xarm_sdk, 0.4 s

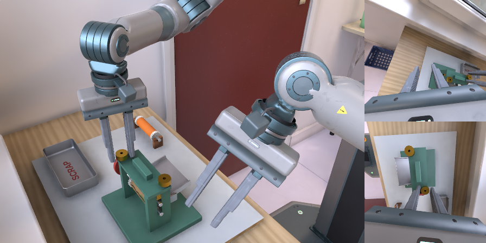R 655 -211 927, 0 0 -100, 99 -17 0, 33. L 616 55 977, 48 -16 -86, 38 -85 37, 42. Base. Camera 853 365 1428, -43 -69 -58, -84 53 -1
right.set_servo_cartesian([655.4, -211.2, 926.6, -179.9, -0.2, 80.5])
right.set_gripper_position(220)
left.set_servo_cartesian([616.5, 54.8, 976.8, 156.8, -20.0, 32.7])
left.set_gripper_position(276)
base.move(0.0, 0.0, 0.0)

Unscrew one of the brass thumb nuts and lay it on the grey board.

right.set_servo_cartesian([654.9, -211.2, 926.1, -180.2, -0.1, 97.3])
right.set_gripper_position(147)
left.set_servo_cartesian([616.5, 54.8, 976.9, 156.8, -20.0, 32.7])
base.move(-0.1, -0.1, 0.0)
